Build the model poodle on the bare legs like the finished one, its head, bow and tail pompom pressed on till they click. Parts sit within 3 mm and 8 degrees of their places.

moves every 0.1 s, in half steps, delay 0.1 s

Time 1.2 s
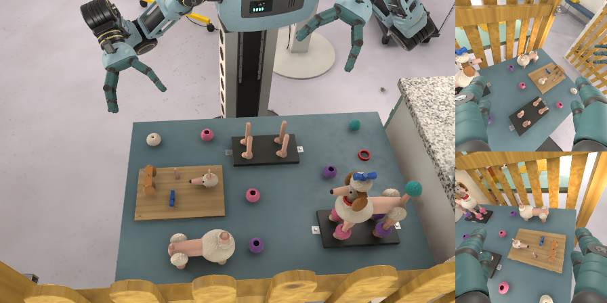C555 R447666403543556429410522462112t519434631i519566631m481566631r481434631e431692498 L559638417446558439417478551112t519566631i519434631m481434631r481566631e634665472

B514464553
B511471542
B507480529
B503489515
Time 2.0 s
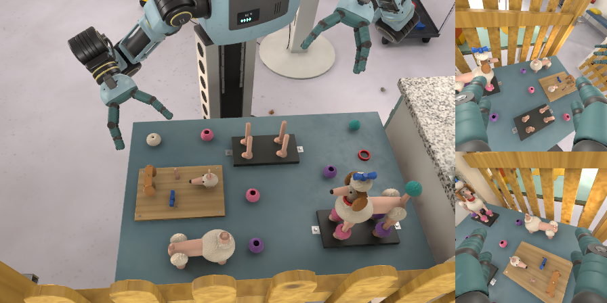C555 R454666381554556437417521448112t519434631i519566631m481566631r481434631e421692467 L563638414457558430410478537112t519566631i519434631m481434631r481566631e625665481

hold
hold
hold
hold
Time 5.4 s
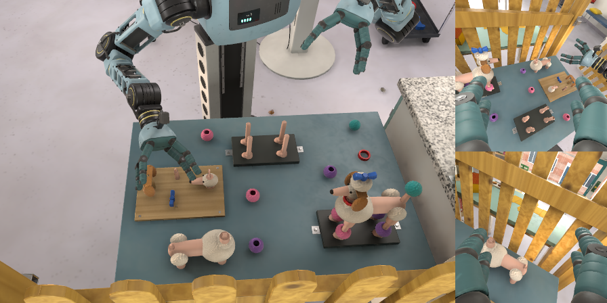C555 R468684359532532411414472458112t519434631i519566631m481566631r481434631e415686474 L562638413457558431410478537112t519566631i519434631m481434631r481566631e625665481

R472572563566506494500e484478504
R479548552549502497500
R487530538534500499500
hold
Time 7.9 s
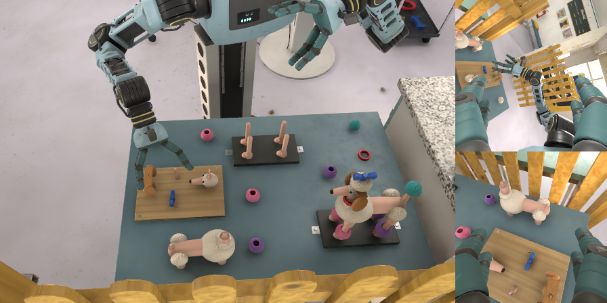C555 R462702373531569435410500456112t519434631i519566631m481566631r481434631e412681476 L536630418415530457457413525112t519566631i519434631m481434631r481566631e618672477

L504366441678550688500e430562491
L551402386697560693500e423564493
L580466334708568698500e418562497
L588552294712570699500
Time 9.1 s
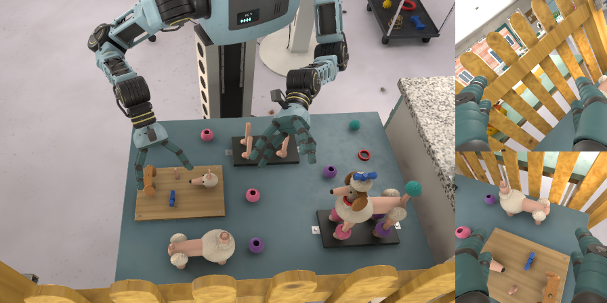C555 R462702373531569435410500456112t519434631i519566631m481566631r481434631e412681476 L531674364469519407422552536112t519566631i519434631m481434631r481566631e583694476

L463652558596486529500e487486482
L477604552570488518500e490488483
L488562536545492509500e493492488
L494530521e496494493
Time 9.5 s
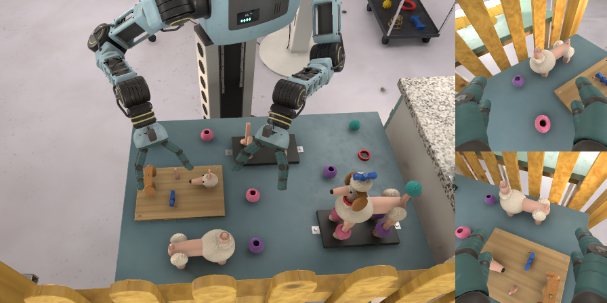C555 R462702373531569435410500456112t519434631i519566631m481566631r481434631e412681476 L523704373467562429412506547112t519566631i519434631m481434631r481566631e580693474

hold
hold
hold
hold
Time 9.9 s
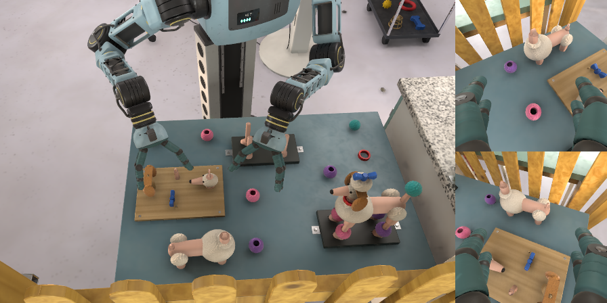C555 R462702373532569435410500456112t519434631i519566631m481566631r481434631e412681476 L522708376467568435411500546112t519566631i519434631m481434631r481566631e580692474

hold
hold
L501496504
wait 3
L499518502t500493500i500507500m500507500r500493500
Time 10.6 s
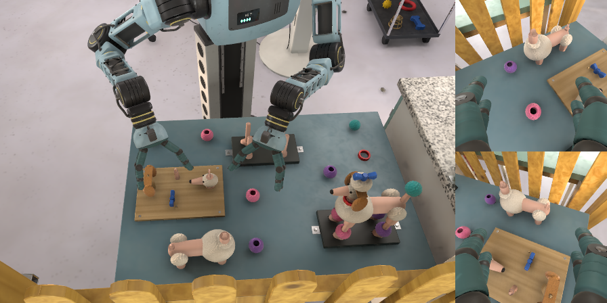C555 R462702373532569435410500456112t519434631i519566631m481566631r481434631e412681476 L522708376467568435411500546112t519566631i519434631m481434631r481566631e580692474

L497538503t500488500i500512500m500512500r500488500
L495562505t500488500i500512500m500512500r500488500
L495574505t500489500i500511500m500511500r500489500
L495572505499502502500t500489500i500511500m500511500r500489500
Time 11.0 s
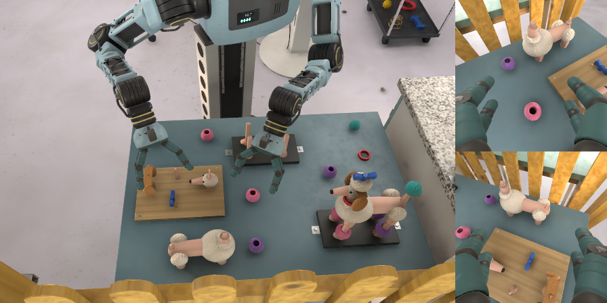C555 R462702373532569435410500456112t519434631i519566631m481566631r481434631e412681476 L522713376467568435411500546095t519555631i519444631m481444631r481556631e579693475

L495558505t500489500i500511500m500511500r500489500
L497536503t500489500i500511500m500511500r500489500
L499516504500500500500t500500499i500504500m500504500r500496500
Lt500488499i500518499m500518499r500482499
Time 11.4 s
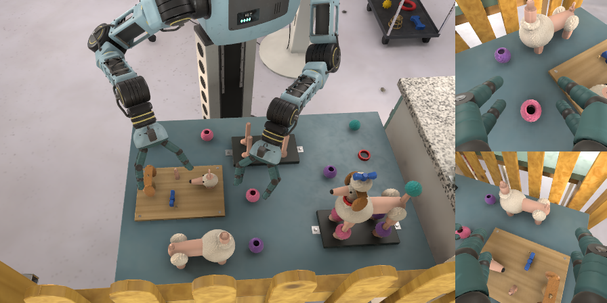C555 R462702373532569435410500456112t519434631i519566631m481566631r481434631e412681476 L521724376466568435411500546068t519541631i519457631m481457631r481543631e578695477

Lt500496500i500504500m500504500r500496500
Li500503499m500503499r500497499
hold
L501514502i500499500m500499500r500501500
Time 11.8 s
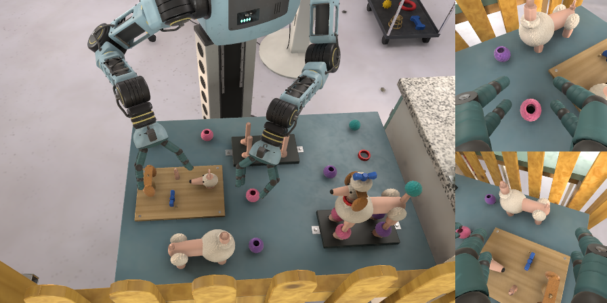C555 R462702373532569435410500456112t519434631i519566631m481566631r481434631e412681476 L521724376466568435411500546056t519536631i519464631m481464631r481536631e578695478

L501540502
L501560502
L503566505e496504505
L503552505
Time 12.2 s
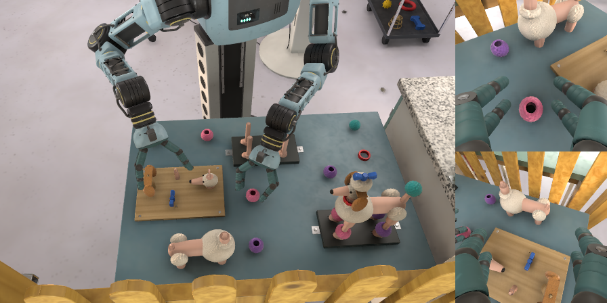C555 R462702373532569435410500456112t519434631i519566631m481566631r481434631e412681476 L521730376466568435411500546057t519537631i519463631m481463631r481537631e577696478

L503532505
hold
hold
Lt500488500i500512500m500512500r500488500
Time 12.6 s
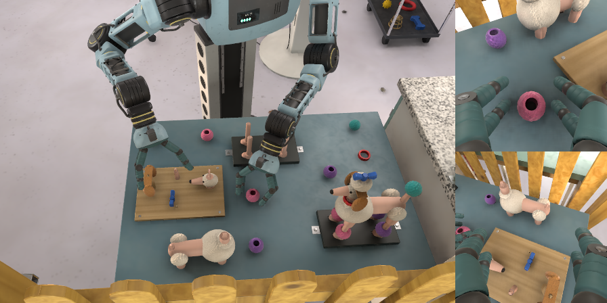C555 R462702373532569435410500456112t519434631i519566631m481566631r481434631e412681476 L521736376466568435411500546057t519537631i519463631m481463631r481537631e577697479

hold
Lt500498500i500502500m500502500r500498500
Lt500487497i500520495m500520495r500480495
Lt500475490i500538483m500538483r500462483
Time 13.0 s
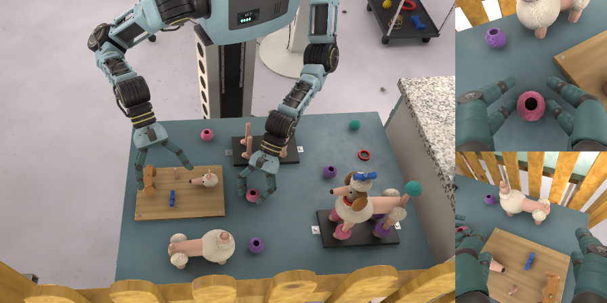C555 R462702373532569435410500456112t519434631i519566631m481566631r481434631e412681476 L521737376466568435411500546041t519529631i519471631m481471631r481529631e577697479

Lt500464482i500550468m500551468r500449468
Lt500507502i500490503m500501500r500498500
Lt500517506i500476509
Lt500516506
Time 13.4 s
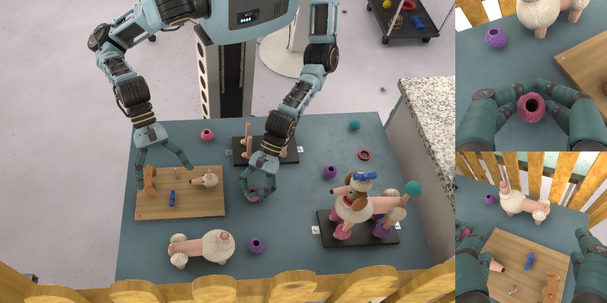C555 R462702373532569435410500456112t519434631i519566631m481566631r481434631e412681476 L521737376466568435411500546002t519513627i519494624m481474631r481527631e577697479

Lm500503500
Lt500502501i500495501m500504500r500496500
Lm500505500r500495500
hold
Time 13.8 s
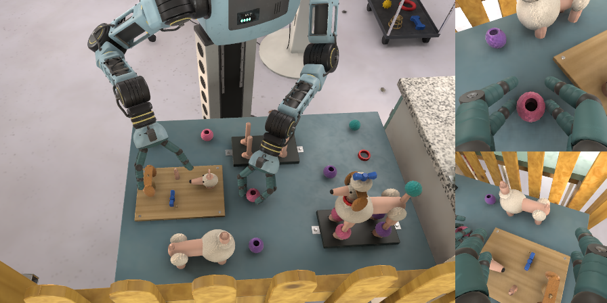C555 R462702373532569435410500456112t519434631i519566631m481566631r481434631e412681476 L521737376466568435411500546033t519525631i519475631m481472632r481527632e577697479

Lt500499500m500506499r500494499
hold
Lm500507499
L499496502r500493498
L501476504m500508498
L500450508500498500500r500492498
L500422523500494500500m500509498
L499406541500490500500m500509498
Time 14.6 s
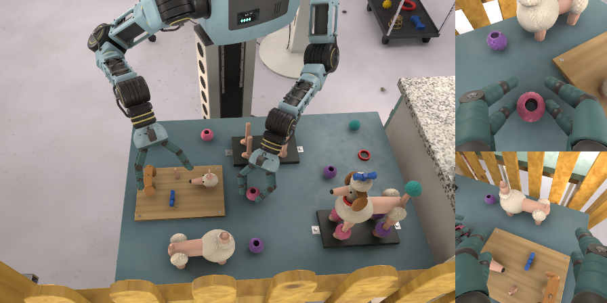C555 R462702373532569435410500456112t519434631i519566631m481566631r481434631e412681476 L521733377466568435411500546033t519524631i519475631m481473632r481527632e578697479

L498402560500486500500r500491498
L498402572500486500500m500510498e507516525
L497410584500484500500e505518526
L495416592500484500500m500510497r500490497e502518530
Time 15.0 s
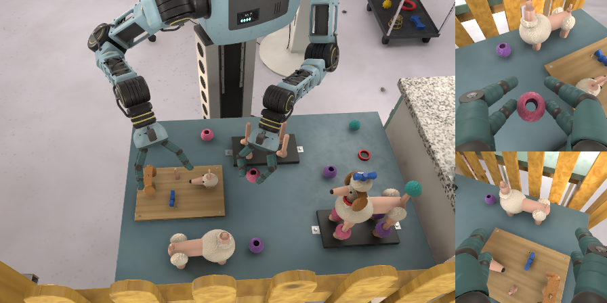C555 R462702373532569435410500456112t519434631i519566631m481566631r481434631e412681476 L520718385470568433408500540033t519524631i519475631m481473632r481527632e579699483

L494426600500484500500m500511497e495518532
L494436600500484500500r500489497e493518533
L497456593500488500500e495516532
L496476580500490500500m500511497r500488497
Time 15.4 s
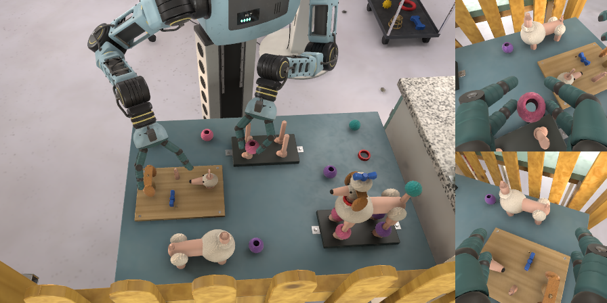C555 R462702373532569435410500456112t519434631i519566631m481566631r481434631e412681476 L520706398476568431406500533033t519524631i519475631m481474631r481527631e579702488

L496500557
L498518537m500512497
L499520518r500487497
L500512508
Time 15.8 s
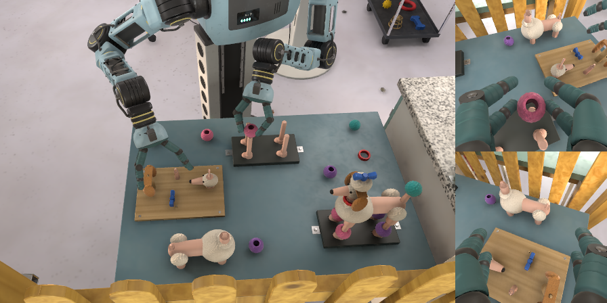C555 R462702373532569435410500456112t519434631i519566631m481566631r481434631e412681476 L519703411479568429404500528033t519524631i519475631m481474631r481527631e579705494

Lr500486497
Lm500513497
hold
Lr500485496
